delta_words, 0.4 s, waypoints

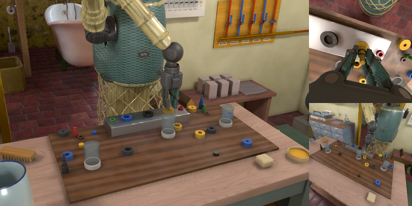R 86 628 1345, 0 100 0, 91 0 41, 22. Camera 731, 1 42 91, 100 -3 0

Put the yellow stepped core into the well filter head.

R down 11 near 1 tipaway 0 close 12
